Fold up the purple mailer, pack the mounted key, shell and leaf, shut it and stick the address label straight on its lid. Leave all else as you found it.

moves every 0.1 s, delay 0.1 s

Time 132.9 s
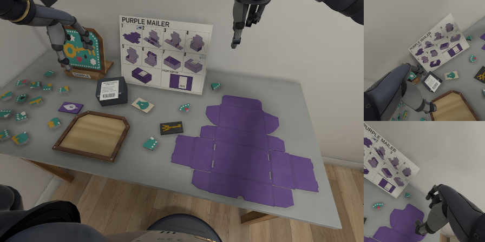C555 R534562363500600500519500598036t516510617i516579610m506544574r490540566l479539560e595534295 L429568350500600500481500402080t515501624i524407625m506404625r491460566l479461560e374567286

R500499498t500498502i501499498m500500501r500499500l501500500 Li500505500m501505500
Rt499499499i500501500m500500501r500500501l501500500 L500498499t500495500i500505500m501505500
Rt500498493i500504501m500500501r500500501l500500501 Lt500495500i500505500m500505500
Ri500501500 Lt500495500i500505500m500505500
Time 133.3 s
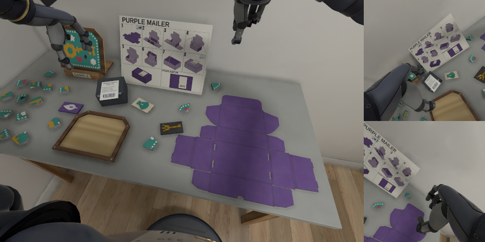C555 R534562362500600500519500598029t516516613i516576608m506544574r490540566l479539559e595534295 L429567350500600500481500402068t515495624i524414625m507410625r491460566l479461560e374567287

Rt500500496i500500499 Lt500495500i500505500m500505500
Lt500495500i500505500m500505500
Lt500495500i500505500m500505500
Lt500496500i500505500m500505500 B500500502
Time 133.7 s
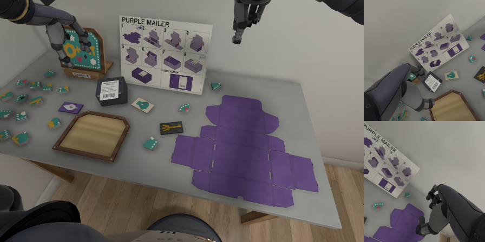C555 R534562362500600500519500598029t516516607i516577608m506544574r490540566l478539560e595534295 L429567350500600500481500402056t515489624i524420625m506416625r491460566l479461560e374567287

Lt500496500i500505500m500505500 B500500507
Lt500496500i500505500m500505500 B500500516
Lt500496500i500505500m500505500 B500500526
R498499500 L498500499t500496500i500505500m500505500 B500500535
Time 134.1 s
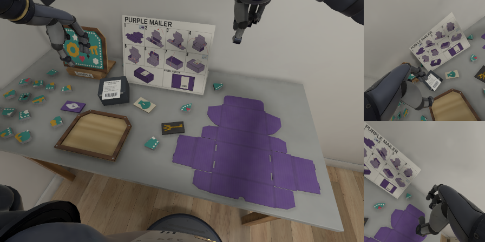C555 R534562362500600500519500598029t516516607i516578608m506544574r490540566l478539560e595534295 L429567350500600500481500402045t515485624i524426625m506422625r491460566l479461560e374567287

Lt500496500i500505500m500505500 B500500543
Lt500496500i500505500m500505500 B500500551
R499500499 L499500499t500496500i500505500m500505500 B500500557
Lt500496500i500506500m500505500 B500500563
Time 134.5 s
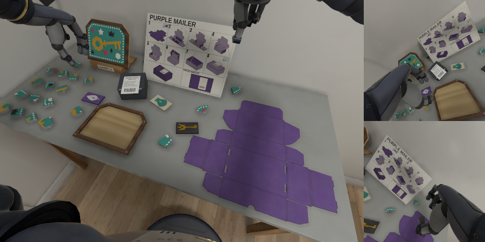C555 R534561363500600500519500598029t516516607i516578608m506544574r490540566l478539560e595534295 L429567350500600500481500402035t515480624i524432626m506429625r491460566l479461560e374567286

Lt500496500i500506500m500505500 B500500568
R499500500 Lt500496500i500506500m500505500 B500500573
Lt499495500i500506500m500505500 B500500576
Lt499495500i500506500m500505500 B500500578
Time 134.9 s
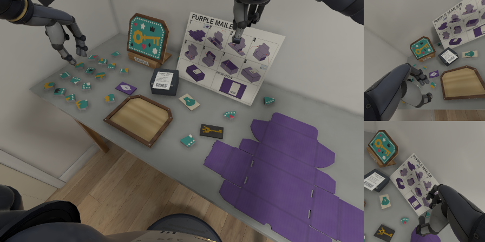C555 R534562363500600500519500598029t516516607i516578608m506544574r490540566l478539560e595534295 L429567350500600500481500402023t516475624i524439626m506435625r491460566l479461560e373567286

Lt500495500i500506500m500505500 B500500580
Lt500495500i500506500m500505500 B500500580
Lt500495500i500505500m500505500 B500500580
Lt500495500m500505500 B500500578
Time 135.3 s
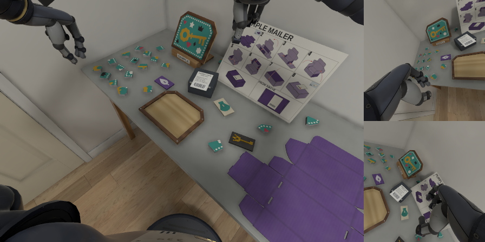C555 R534562363500600500519500598029t516516607i516578608m506544574r490540566l478539560e593534298 L429567350500600500481500402009t515469624i524447626m506442625r491460566l479461560e371567282

Lt500495500i500502499m500505500 B500500575
Lt500495500m500505500 B500500571
Lt500495500m500504500 B500500567
Lt500495500 B500500561
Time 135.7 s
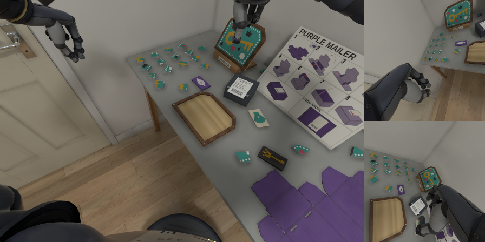C555 R534562363500600500519500598029t516516607i516578608m506544574r490540566l478539560e595534295 L429567350500600500481500402000t515464624i524450625m506447626r491460566l479461560e374567286

Lt500495500 B500500554
Lt501492497i499504499m500504498l500499499 B500500547
Lt502481492i497510497m499510495r499500497l500500498 B500500539
Lt503476488i496513495m498512493l501500497 B500500531
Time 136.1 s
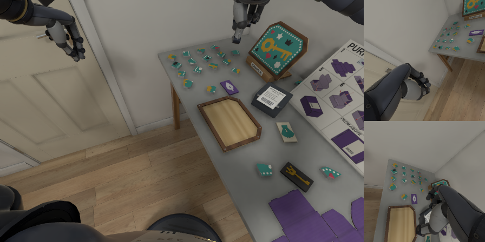C555 R534562363500600500519500598029t516516607i516578608m506544574r490540566l478539560e595534295 L429567350500600500481500402000t515459625i524449625m506449626r491460566l479461560e374567286

R502500499 Lt501485494i497508497m499507496r500500497l501500497 B500500523
L502500501t500495498i499503498m499502498r500500497 B500500514
R502500500 Lt500500499i500500499m499500500r500500497l501500497 B499500505
R502500500 Lm499500500r500500497l500500498 B491500500
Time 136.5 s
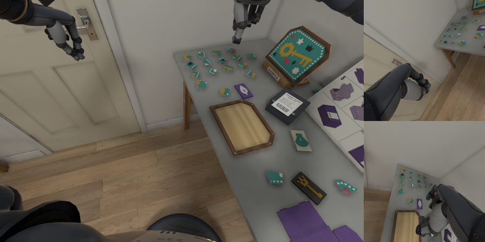C555 R534561362500600500519500598029t516516607i516578608m506544574r490540566l478539560e596534295 L429567350500600500481500402000t515457623i523450625m506451625r490460562l479461556e374567286

Li500501500r500499498l500499498 B476500499
L500498496 B462500499
Lr500499500l500499500 B451500500
B445500500
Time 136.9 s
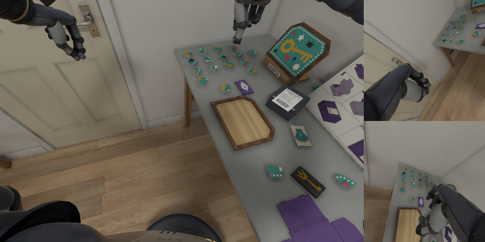C555 R534562362500600499519501598029t516516607i516578608m506544574r490540566l478539560e595534290 L429568350500600499481499402000t515458623i524449626m505450625r490459559l479460554e373567281

B443500500
Lt500497500i499502499 B447500500
Lm501501499r500500501 B456500500
B468500500
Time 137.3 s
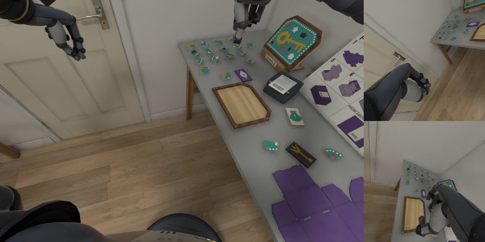C555 R534561363500600500519500598029t516516607i516578608m506544574r490540566l478539560e596534296 L429567350500600500481500402000t515459623i524450625m505450625r490459560l479460554e374567288

B482500500
B495500498
B501500492
B501500483
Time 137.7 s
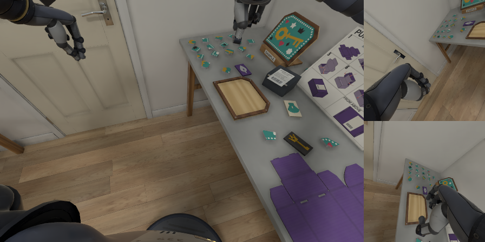C555 R534561363500600500519500598029t516516607i516578608m506544574r490540566l478539560e596534295 L429567350500600500481500402000t515458624i524450625m507450625r490459561l479460554e374567288

B500500473
R502498496 B500500465
R502498497 L502498498 B500500457
B500500449
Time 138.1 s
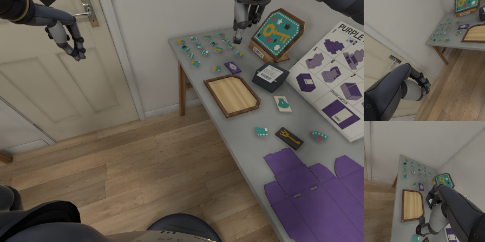C555 R535561362500600500519500598029t516516607i516578608m506544574r490540566l478539560e597534293 L429567350500600500481500402000t515458624i524450625m507450625r490459561l479460554e375567290

R501501502 Lt501498499m499501500 B500500442
B500500437
B500500432
R501499498 B500500428
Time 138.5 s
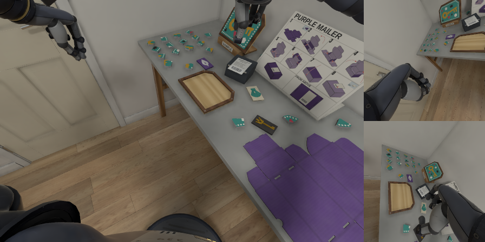C555 R535562362500600500519500598029t516516607i516578608m506544574r490540566l478539560e596534294 L430568350500600500481500402000t515458624i524450625m506450625r490459561l479460554e374567287

L501499499 B500500424
Lm500502499 B500500421
L501500500 B500500420
R501500499 B500500420
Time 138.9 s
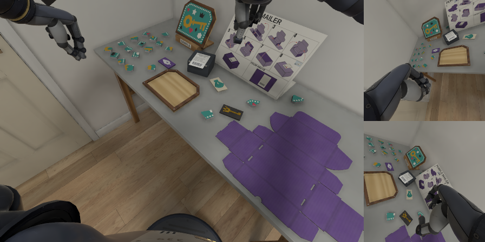C555 R535561362500600500519500598029t516516607i516578608m506544574r490540566l478539560e598534291 L430567350500600500481500402000t515458624i524450625m506450625r490459561l479460554e376567291

B500500420
B500500421
B500500424
B500500428
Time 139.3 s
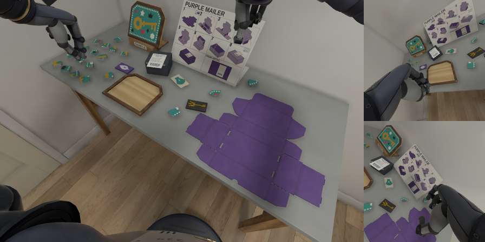C555 R535562362500600500519500598029t516516607i516578608m506544574r490540566l478539560e598534292 L430567350500600500481500402000t515458624i524450625m506451625r490459561l479460554e376567291

B500500433
B500500439
B500500445
R499499500 B500500452
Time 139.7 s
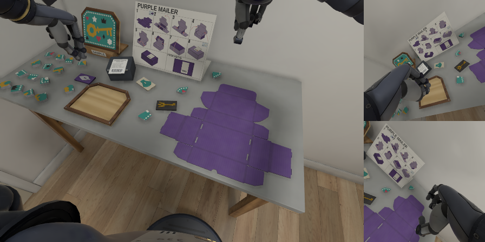C555 R535562362500600500519500598029t516516607i516578608m506544574r490540566l478539560e596534295 L430567350500600500481500402000t515458624i524450625m506451625r490459561l479460554e374567287

B500500459
R498500500 L499500499 B500500467
L498500499 B500500476
B500500485
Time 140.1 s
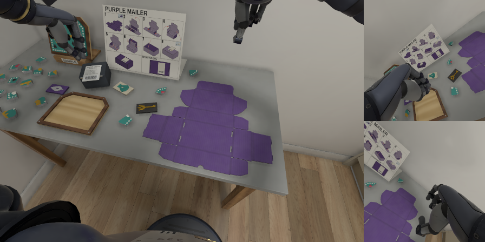C555 R535561362500600500519500598029t516516607i516578608m506544574r490540566l478539560e596534295 L430567350500600500481500402000t515458624i524450625m506451625r490459561l479460554e374567287

R498500500 L498500500
hold
hold
hold
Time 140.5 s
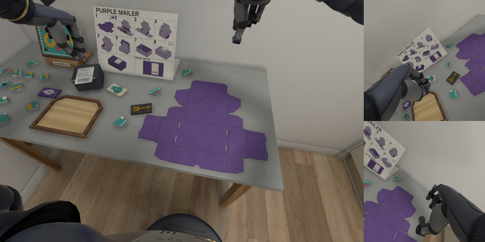C555 R534562362500600500519500598029t516516607i516578608m506544574r490540566l478539560e595534295 L429567350500600500481500402000t515458624i524450625m506451625r490459561l479460554e374567287

hold
hold
R500500500
R498501500500500501500
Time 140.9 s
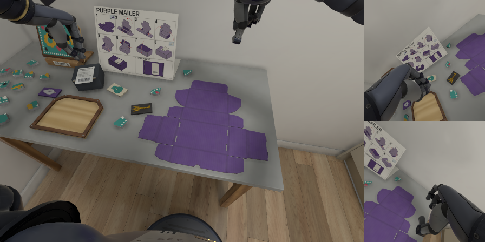C555 R534562362500600500519500598029t516516607i516578608m506544574r490540566l478539560e595534295 L429567350500600500481500402000t515458624i524450625m506451625r490459561l479460554e374567287

R495504500500500504500
R491507500500500507500
R488509501500500510500e502504500
R485510501499501513500e504506499
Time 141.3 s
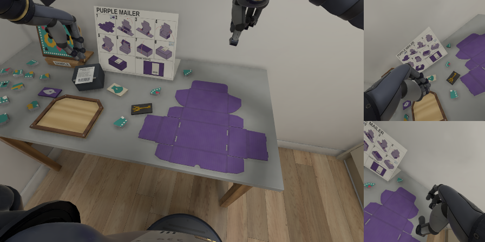C555 R532563363494600500519501598029t516516607i516578608m506544574r490540566l478539560e596536295 L429567350500600500481500402000t515458624i524450625m506451625r490459561l479460554e374567287

R481512500498501516500e503508500
R477514499498502519500e504512500
R474513498497503521500e504513500
R471513496496503524500e506517499
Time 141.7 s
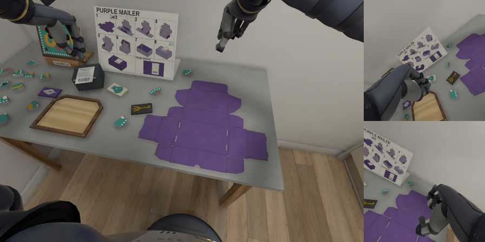C555 R522568363471596498520508598029t516516607i516578608m506544574r490540566l478539560e597539295 L429567350500600500481500402000t515458624i524450625m506451625r490459561l479460554e374567287

R470512494494504528500e507517498
R470509493492506531500e508519497
R470506492490507533500e507521497
R470502491487507535500e507523497
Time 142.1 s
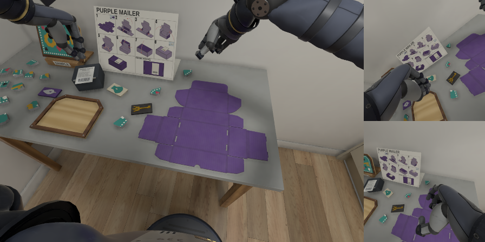C555 R508573360435576493519525595029t516516607i516578608m506544574r490540566l478539560e600547294 L429568350500600500481500402000t515458624i524450625m506451625r490459561l479460554e374567287

R471498490484508537500e506524496
R473492489481509539500e508522494
R476487487478509542500e506524494
R480482487474509544500e504527494
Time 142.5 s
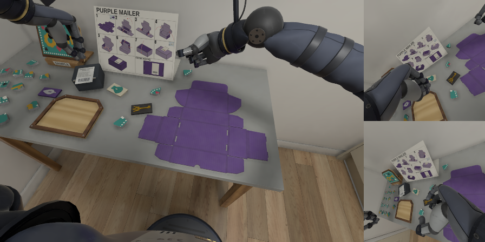C555 R493570356404527491508555583029t516516607i516578608m506544574r490540566l478539560e602556293 L429567350500600500481500402000t515458624i524450625m506451625r490459561l479460554e374567287

R484477487469508546500e503526494
R490475489465507548500e501526494
R499475493463507549500e500527493
R508478498461506549500e500528492
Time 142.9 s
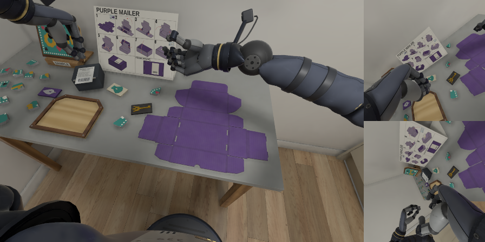C555 R487556351414451513461580546029t516516607i516578608m506544574r490540566l478539560e604570289 L429568350500600500481500402000t515458624i524450625m506451625r490459561l479460554e374567286

R516485502459505550500e499529491
R523494507458505550500e498530490
R528503509458505550500e497530489
R532515510458506549500e497528488
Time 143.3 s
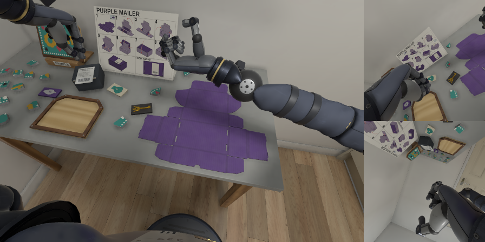C555 R497550355468427561412546508029t516516607i516578608m506544574r490540566l478539560e604582285 L429567350500600500481500402000t515458624i524450625m506451625r490459561l479460554e374567287

R533525509459507548500e497526488
R534534506461508547500e497525487
R532542501463509546500e497524486
R529547496464510545500e496523486
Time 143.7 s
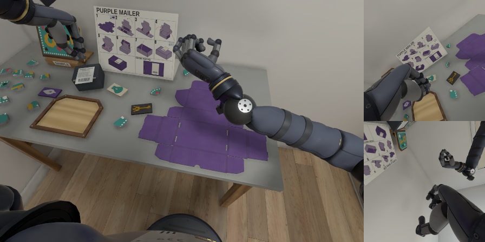C555 R511562359511465593401487507029t516516607i516578608m506544574r490540566l478539560e603590281 L429568350500600500481500402000t515458624i524450625m506451625r490459561l479460554e374567287

R525550490466512543500e495522487
R520552483467513540500e495521487
R516552478469514537500e494519487
R512550473471515533500e494517488
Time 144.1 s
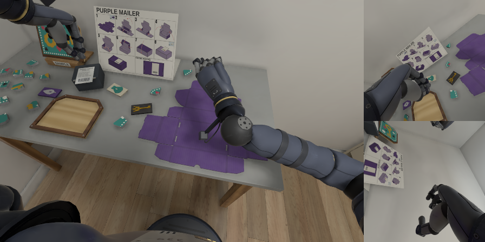C555 R523587355529532590431441543029t516516607i516578608m506544574r490540566l478539560e602600275 L429567350500600500481500402000t515458624i524450625m506451625r490459561l479460554e374567287

R509546469472516530500e493516489
R507542467474516526500e493515489
R505537466477516522500e494513490
R504532466479515518500e494512491
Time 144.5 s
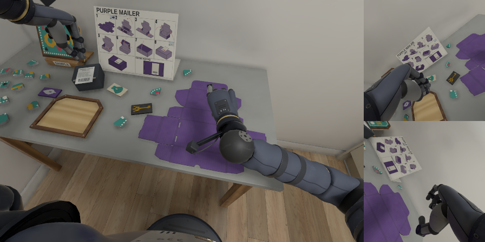C555 R528612339519580556478447582029t516516607i516578608m506544574r490540566l478539560e599608268 L429568350500600500481500402000t515458624i524450625m506451625r490459561l479460554e374567287

R504527467481514515500e495511491
R504522469484513512500e496509492
R503518473486511509500e496507493
R502514477488509507500e496506495
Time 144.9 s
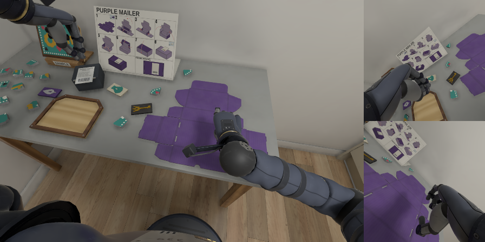C555 R529624323508595530506470595029t516516607i516578608m506544574r490540566l478539560e597612263 L429567350500600500481500402000t515458624i524450625m506451625r490459561l479460554e374567287

R502511481491508505500e497505496
R502508486493506503500e498503497
R501505491495503502500e498502498
R500502496498502501500e499501499
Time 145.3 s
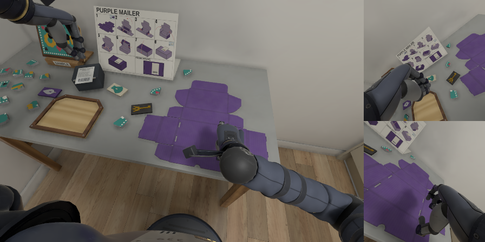C555 R530628316504598517518482597029t516516607i516578608m506544574r490540566l478539560e597614262 L429567350500600500481500402000t515458624i524450625m506451625r490459561l479460554e374567287

Re499500500
R500499500500500500500
hold
R500500500
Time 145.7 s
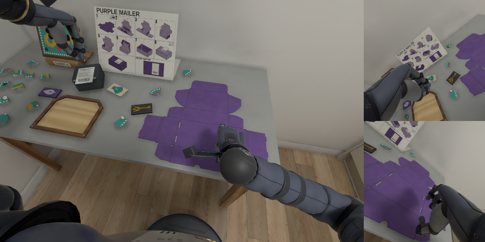C555 R530629314503599515519484597029t516516607i516578608m506544574r490540566l478539560e596614262 L429568350500600500481500402000t515458624i524450625m506451625r490459561l479460554e374567287

hold
hold
hold
R500500501
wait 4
L503502502499502500500
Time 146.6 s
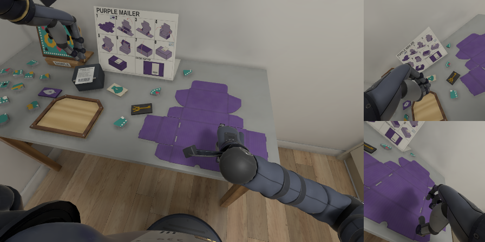C555 R530629315503599515519484597029t516516607i516578608m506544574r490540566l478539560e596614262 L429568350500600500481500402000t515458624i524450625m506451625r490459561l479460554e374567286

L508507505498505500500
L514513508498508500500e510513512
L520519511497512499500e517521517
L527524513495516499500e521524520
